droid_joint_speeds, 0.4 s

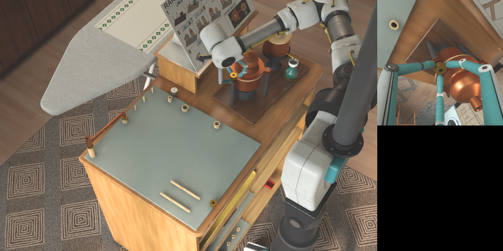R joints 75 60 -98 114 65 -94 144, 489 -390 189, -5 -36 -93, 8 -93 35, 28, tips 0 -19 198, 16 11 199, -20 11 200. Torso joints 528. Base. Camera -146 678 1615, 37 -45 -81, -81 -58 -4

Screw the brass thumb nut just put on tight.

[0.03, -0.01, -0.04, -0.01, 0.02, 0.02, -0.51, 0.80, 0.000, -0.004, 0.002, 0.003, 0.001, -0.001, 0.004, -0.002, -0.002, 0.000, 0.000, 0.000, 0.000]
